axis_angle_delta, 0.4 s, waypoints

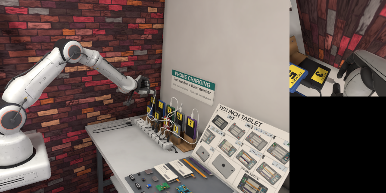R 905 321 198, 94 -10 -31, 10 99 -2, 6, tips 25 47 155, 25 87 157, 9 61 105, -14 57 94, -30 56 85. Base. Camera 134 -944 662, 46 83 -32, 88 -48 3

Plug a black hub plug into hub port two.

position: -11.2 -1.6 1.5; rotation: 0.54 0.81 -0.25 11.9; gripper: 0.6; thumb: 0.0 0.0 0.0; index: 0.0 -0.1 0.0; middle: 0.0 0.1 0.0; ring: 0.0 0.0 0.0; little: 0.0 0.0 0.0
